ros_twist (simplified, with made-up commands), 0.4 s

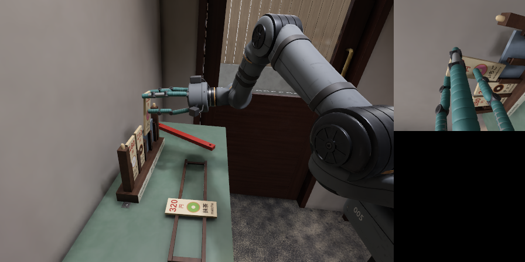R 647 -407 259, 99 1 -12, -7 -79 -61, 65. Camera 446 254 515, 5 -88 -48, -100 -8 5

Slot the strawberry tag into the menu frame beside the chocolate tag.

twist: {linear: {x: 0.019, y: -0.001, z: -0.017}, angular: {x: 0.00, y: 0.00, z: -0.02}}
gripper: {position: 0.055}
